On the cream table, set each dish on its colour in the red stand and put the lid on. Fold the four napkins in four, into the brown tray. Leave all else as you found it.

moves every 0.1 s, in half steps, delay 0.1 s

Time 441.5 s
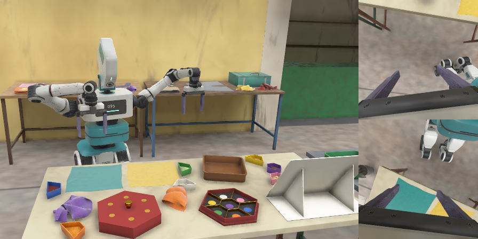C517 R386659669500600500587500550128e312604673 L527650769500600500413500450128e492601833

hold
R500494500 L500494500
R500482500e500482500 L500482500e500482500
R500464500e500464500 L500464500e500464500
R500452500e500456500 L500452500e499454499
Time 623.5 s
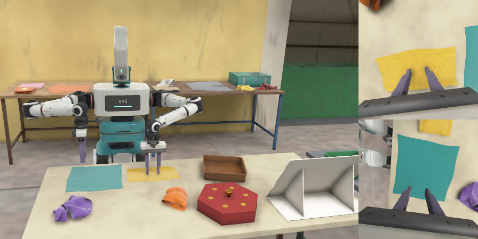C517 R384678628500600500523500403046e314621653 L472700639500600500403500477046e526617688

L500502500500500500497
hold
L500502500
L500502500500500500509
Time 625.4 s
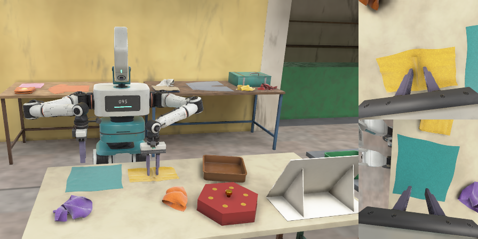C517 R384678628500600500523500403046e314622653 L472701639500600500403500477035e526616688

hold
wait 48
L503502500500500500494
hold
hold
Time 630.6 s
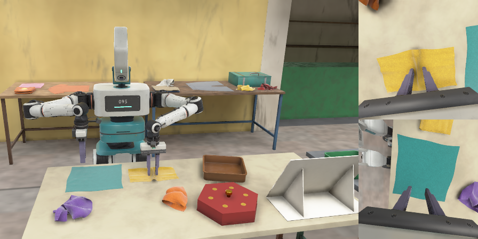C517 R384678628500600500523500403046e314622653 L472701639500600499403500477030e527616689

L500502500
hold
hold
hold
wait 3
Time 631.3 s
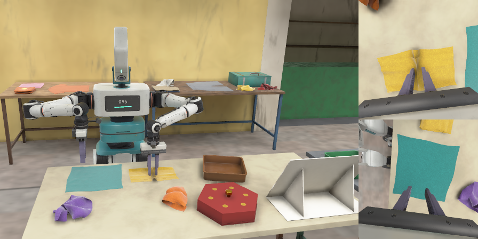C517 R384678628500600500523500403046e314622653 L472701639500600499403500477024e527616689

L500502500501500499495
hold
hold
hold
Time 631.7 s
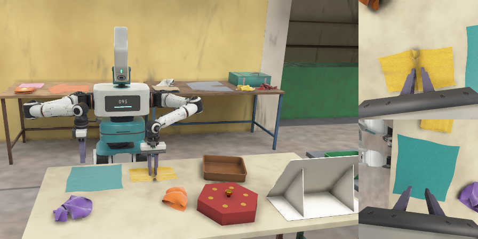C517 R384678628500600500523500403046e314622653 L472701639500600500403500477019e526616688

L500502500500502500494
hold
L500502500500500500500
hold
L500502500500500500493
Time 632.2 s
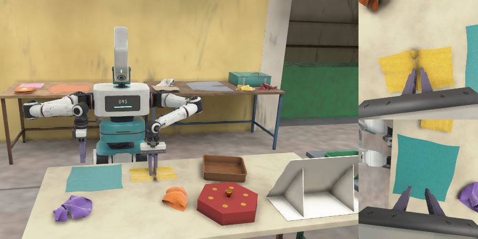C517 R384678628500600500523500403046e314622653 L472701639500600500403500477013e526616688

L500502500500500500493
hold
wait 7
L501500501
L501494501
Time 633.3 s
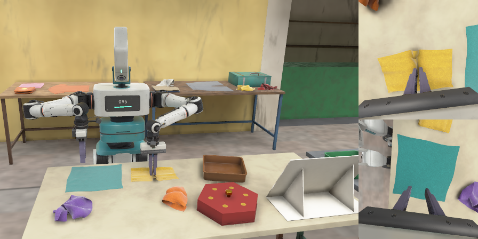C517 R384678628500600500523500403046e314622653 L472700639500600500403500477008e526616688

L500484500
L500474500
L500468500
L500468500
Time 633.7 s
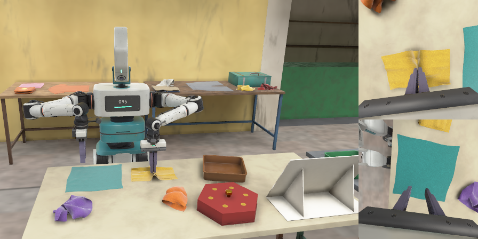C517 R384678628500600500523500403046e314622653 L473695639500600500403500477004e527614689

L500470500
L500472500
L500478500
L499486499
